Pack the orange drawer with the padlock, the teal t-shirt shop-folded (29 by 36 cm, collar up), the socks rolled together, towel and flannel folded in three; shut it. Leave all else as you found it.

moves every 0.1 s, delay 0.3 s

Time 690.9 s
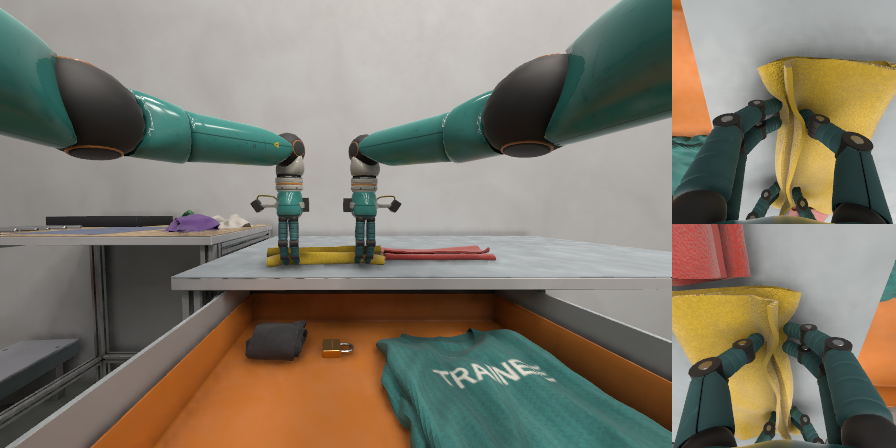C503 R518526375500600506503506400019t500469646i512505647m488503648e553474306 L476526373500600506496494600016t500525645i512492647m488492647e435475307 E500503

Rt500524493i500484491m500484491 Li500502499m500502499
Rt500530489i500480489m500480488 Lt500489498i500509496m500508496
Rm500481489 L499503501499500500500t500479493i500516492m500516492
Ri500484491 Lt500472488i500521488m500521488
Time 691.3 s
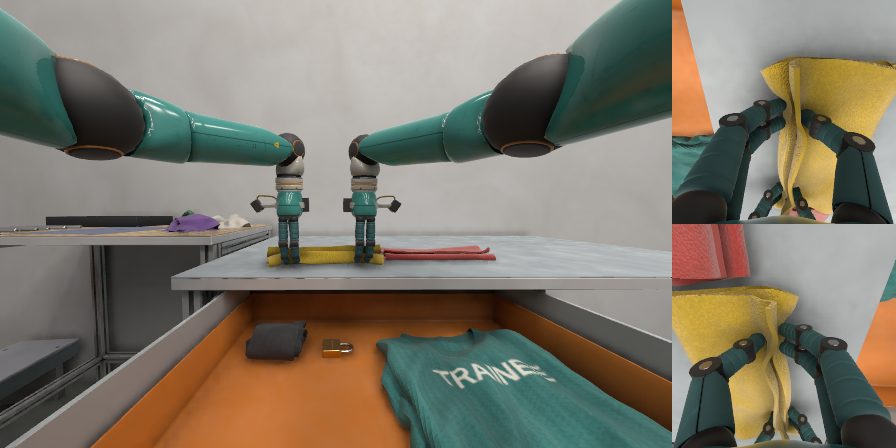C503 R518526375500600506503506400007t500475644i512499644m488499645e553474306 L476526373500600506496494600014t500526645i512495647m488495647e435475307 E500503

L500504500t500474488i500519489
Lm500517491
Lm500516491
Lt500475489
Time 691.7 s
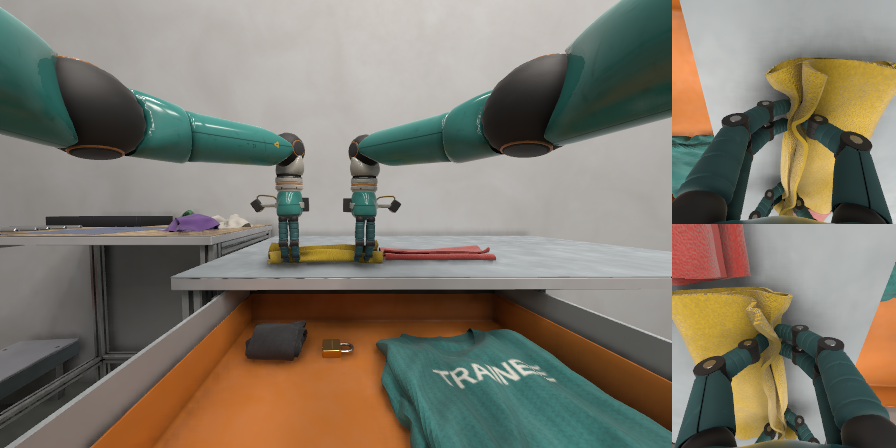C503 R518526375500600506504506400005t500476644i512498644m488498645e553474306 L476526373500600506496494600005t500522644i512500645m488501644e435475307 E500503

hold
hold
R501505499
hold
R501504499 L499504500
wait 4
R501505500
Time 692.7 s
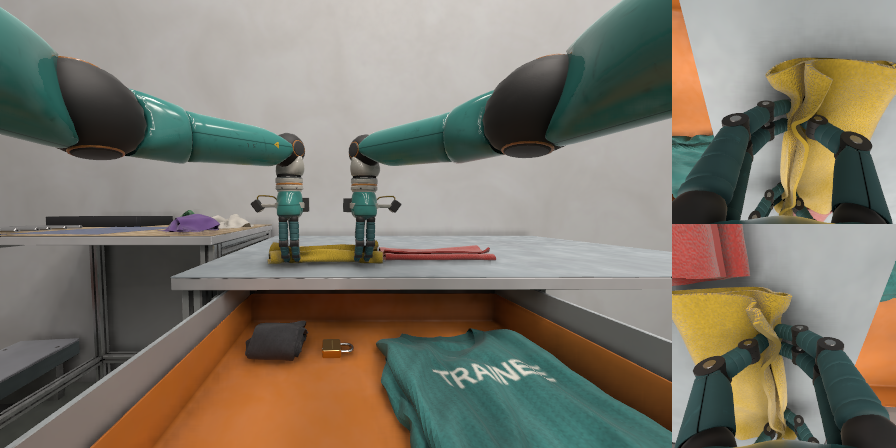C503 R518526375500600506504506400005t500476644i512498644m488498645e553474306 L476526373500600506496494600005t500522644i512500645m488501644e435475307 E500503

hold
hold
R501504499
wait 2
R501505500
hold
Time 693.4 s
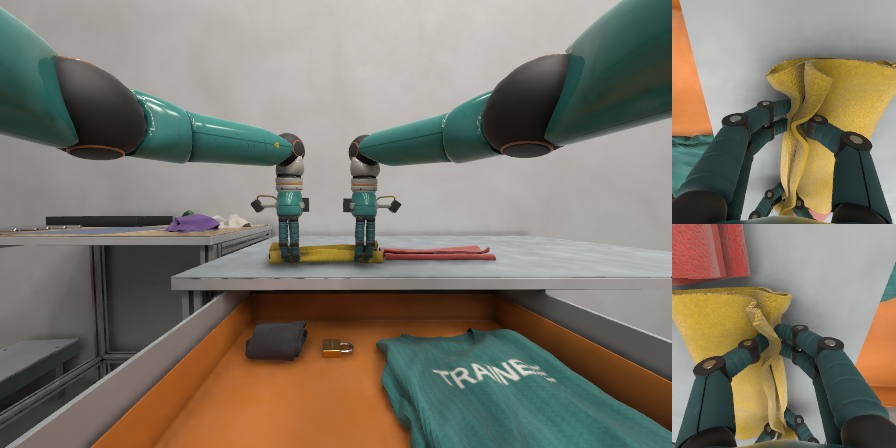C503 R518526375500600506504506400005t500476644i512498644m488498645e553474306 L476526373500600506496494600005t500522644i512500645m488501644e435475307 E500503

hold
R501501499500500500500 L499500500
R501496499 L499495500501500500500
R501490500501500500500 L499488500502500501500
